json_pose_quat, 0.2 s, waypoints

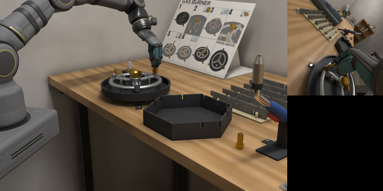R 502 -277 945, 1 0 -100, -64 -77 0, 3, tips 13 32 105, 17 51 105, 3 44 105. Base. Camera -659 -649 1255, 89 32 -33, 33 -94 -2
{"arm": {"position": [0.502, -0.277, 0.945], "rotation": [0.001, -0.941, 0.337, -0.004], "gripper": 0.003, "thumb": [0.013, 0.032, 0.105], "index": [0.017, 0.051, 0.105], "middle": [0.003, 0.044, 0.105]}, "base": [0.000, 0.000, 0.000]}

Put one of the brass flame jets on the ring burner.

{"arm": {"rotation": [0.001, -0.901, 0.434, 0.000], "gripper": 0.000, "thumb": [0.013, 0.031, 0.105], "index": [0.017, 0.050, 0.105], "middle": [0.003, 0.044, 0.104]}}
